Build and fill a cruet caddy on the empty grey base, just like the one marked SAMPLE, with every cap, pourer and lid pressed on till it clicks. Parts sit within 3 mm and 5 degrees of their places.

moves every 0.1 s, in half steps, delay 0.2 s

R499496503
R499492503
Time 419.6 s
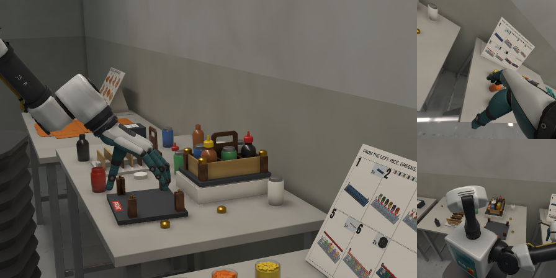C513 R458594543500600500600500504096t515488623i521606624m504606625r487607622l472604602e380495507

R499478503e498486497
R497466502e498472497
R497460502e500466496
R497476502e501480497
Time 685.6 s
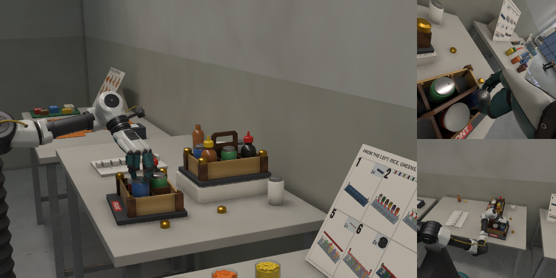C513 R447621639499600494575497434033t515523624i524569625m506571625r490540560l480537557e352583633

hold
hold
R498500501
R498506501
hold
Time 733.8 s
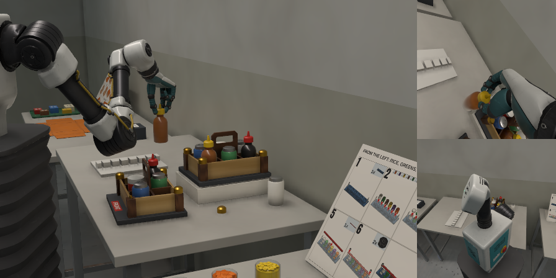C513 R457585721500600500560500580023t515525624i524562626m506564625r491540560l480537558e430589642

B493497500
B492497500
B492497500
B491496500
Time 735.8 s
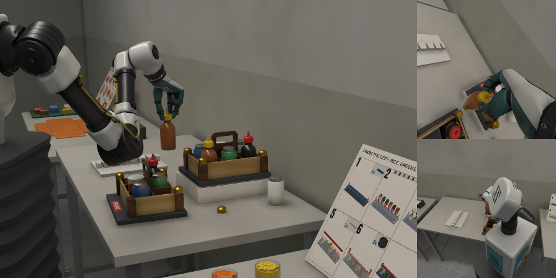C513 R465585693500600500560500580023t515525624i524562626m506564625r491540560l480537558e438590614

B484493500
B484493500
B485493500
B485494500
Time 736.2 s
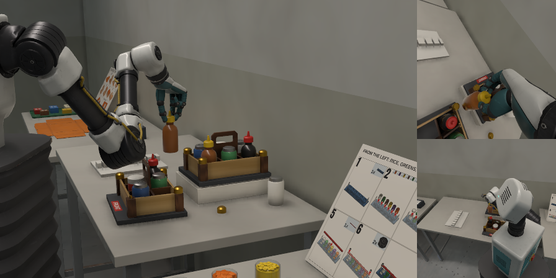C513 R467585686500600500560500580023t515525624i524562626m506564625r491540560l480537558e441589607

B485494500
B486494500
B486494500
B486494500
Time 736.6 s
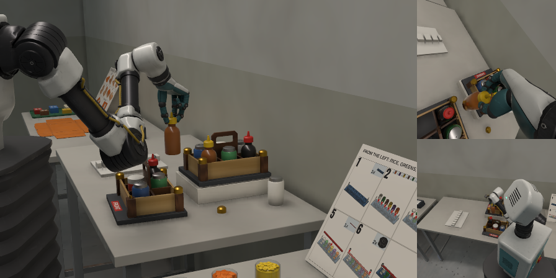C513 R469585679500600500560500580023t515525624i524562626m506564625r491540560l480537558e442590600

B487494500
B488495500
B489495500
B489495500
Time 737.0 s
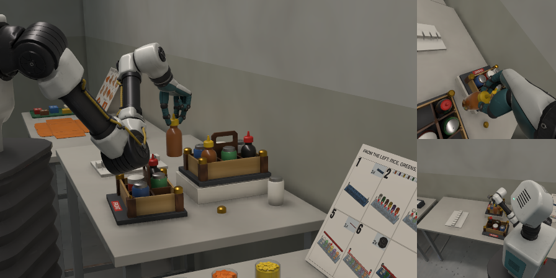C513 R471585673500600500560500580023t515525624i524562626m506564625r491540560l480537558e444589594

B490496500
B491496500
B492496500
B492497500
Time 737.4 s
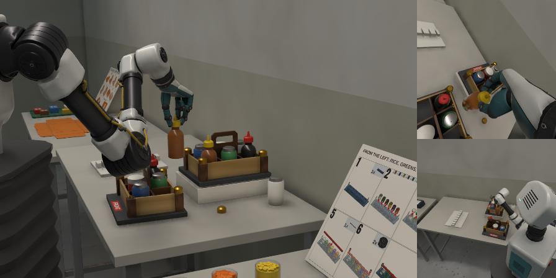C513 R472585668500600500560500580023t515525624i524562626m506564625r491540560l480537558e446590590

B493497500
B494498500
B496498500
B497498500
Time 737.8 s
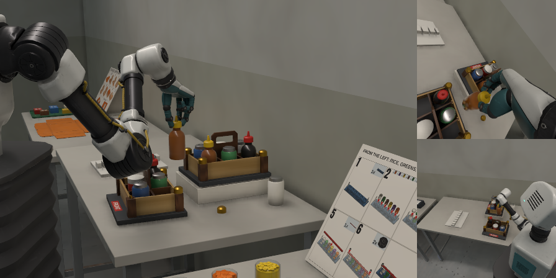C513 R473585665500600500560500580023t515525624i524562626m506564625r491540560l480537558e446590587

B497499500
hold
hold
hold
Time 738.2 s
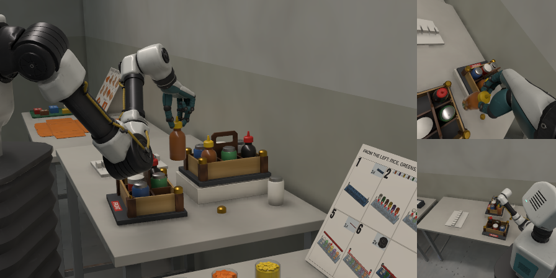C513 R474585664500600500560500580023t515525624i524562626m506564625r491540560l480537558e447590585

hold
hold
hold
hold
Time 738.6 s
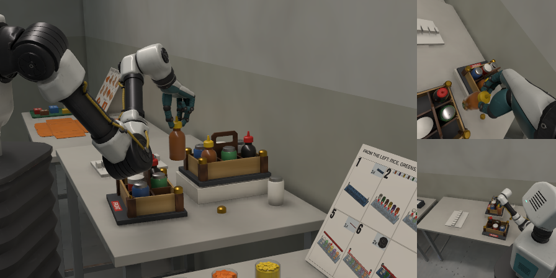C513 R473585664500600500560500580023t515525624i524562626m506564625r491540560l480537558e447589585

hold
R482498476500496500500
R470502453500492500500
R460514433500490500500
R457526425500490500500
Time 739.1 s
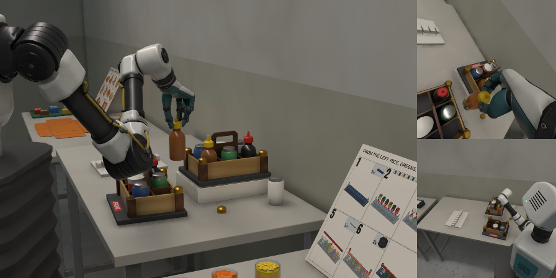C513 R471586661500600500558500581023t515525624i524562626m506564625r491540560l480537558e448591580

R460534433500490500500
R470538453500492500500
R482542478
R491544494
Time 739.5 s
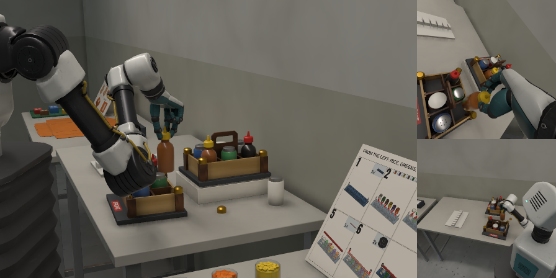C513 R464592647501600501553499585023t515525624i524562626m506564625r491540560l480537558e450595562

R497528502
hold
hold
R497496499
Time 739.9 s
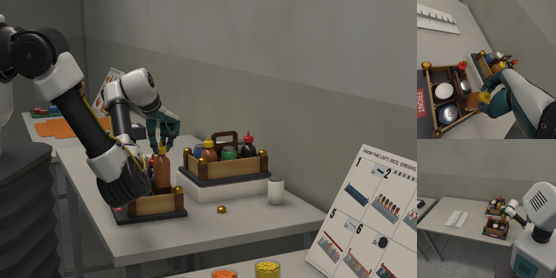C513 R463600645500600500552500586023t515525624i524562626m506564625r491540560l480537558e448597558

hold
R500500496502500499500
R503508493503500498500
R501524494
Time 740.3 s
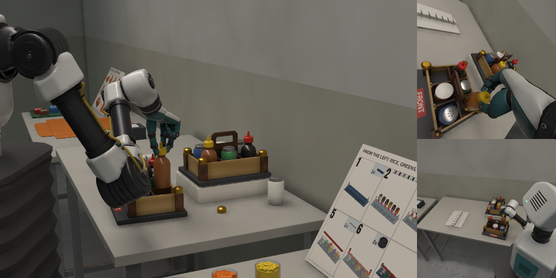C513 R463600645500600500552500586023t515525624i524562626m506564625r491540560l480537558e448597557

R499538498
R497548499
R496550500
R497542499
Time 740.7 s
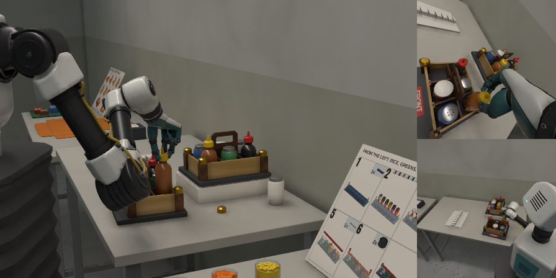C513 R463607644501600502552498586023t515525624i524562626m506564625r491540560l480537558e446598552

R498526501
R498510501
hold
hold
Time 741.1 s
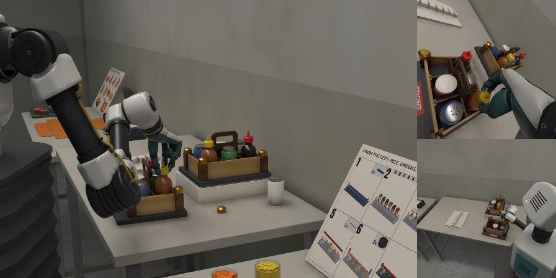C513 R463615644501600501552498586023t515525624i524562626m506564625r491540560l480537558e443600549

hold
hold
hold
R498496501
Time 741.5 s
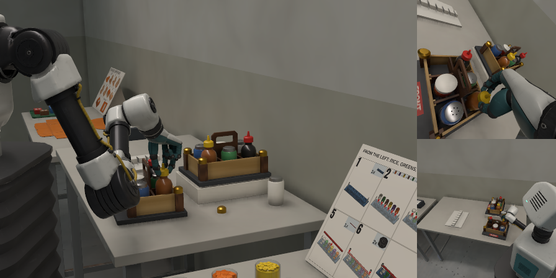C513 R463616644501600502552498586023t515525624i524562626m506564625r491540560l480537558e443600549

hold
hold
R498496501
hold
hold
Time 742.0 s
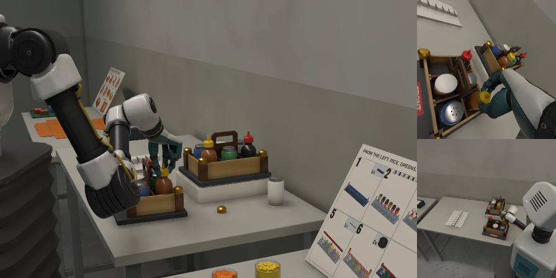C513 R464616644501600502552498586023t515525624i524562626m506564625r491540560l480537558e443600549

R497502499
R497506499
hold
hold
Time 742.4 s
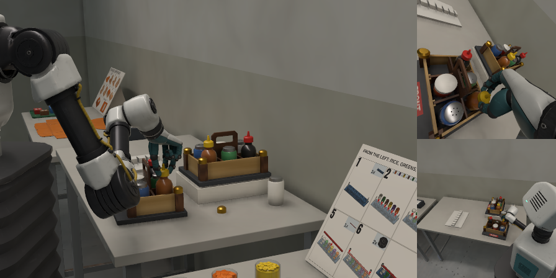C513 R464617644501600502552498586023t515525624i524562626m506564625r491540560l480537558e442600549

R498500501t501511498i499495499m500494498l500499501
Rt500504499i500498499m500498499
Rt500499500i500501500m500501500l500501500
Rt500497500i500504500m500503500l500501499
Rt500495500i500506500m500505500
Rt500494500i500511500m500509500r500500502l500501501
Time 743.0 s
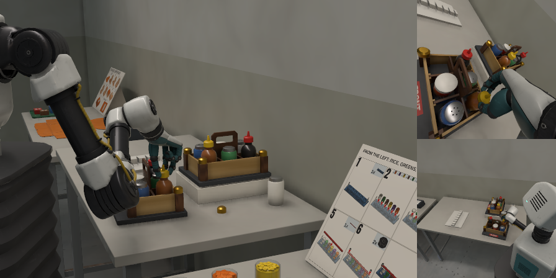C513 R464617644501600502552498586026t515523624i524563625m506565625r491540560l480537558e443600549

Ri500508500m500507500r500500504l500501501
R496496500t500501500l500501502
Rt500502500r499500504l500501501
Rm501500500
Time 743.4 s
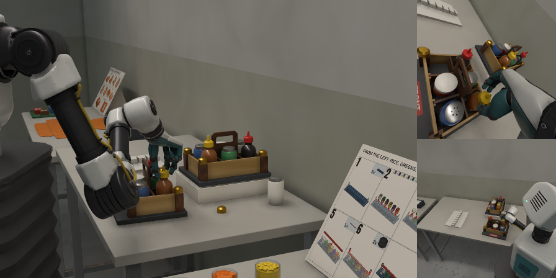C513 R464617644501600502552498586041t515518624i524573626m506573625r491540562l479538559e442600549

Ri500499500
R498498501r500500501
hold
Rr500500501
hold
R497486499
R497466499
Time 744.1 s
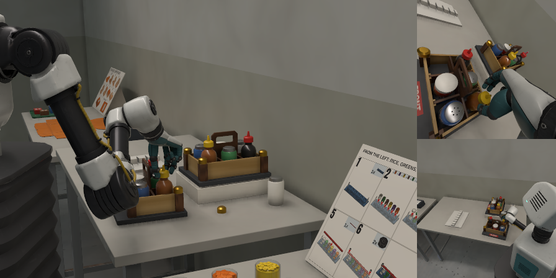C513 R464617644501600502552498586039t515520624i524573626m507574625r490540566l479539559e442600549

R498444501
R498428501
R511436502500496500500
R536464501500490500500
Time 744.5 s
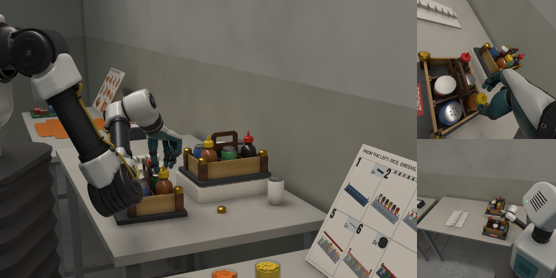C513 R464609644501600502552498585039t515520624i524573626m507574625r490540566l479539559e447598552

R554486499498486501500
R564502497498484501500
R570524498500482500500
R574542501500482500500
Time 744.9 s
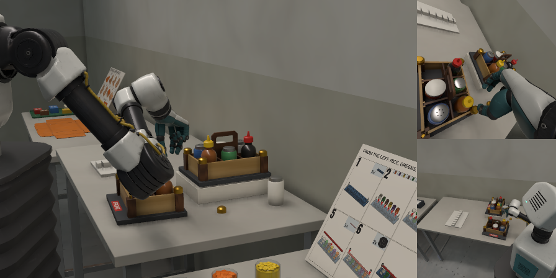C513 R472603644501600501545499589039t515520624i524573626m507574625r490540566l479539559e472578544

R582556502499480503500
R591566502499476503500
R594578499500478500500
R585584500502480499500
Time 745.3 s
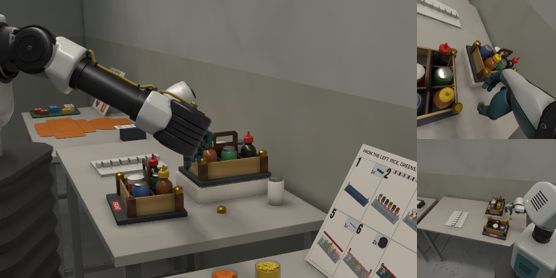C513 R490613643500600500531500595039t515520624i524573626m507574625r490540566l479539559e483560540

R555584501502486499500
R521574499
R499548498
R496518500
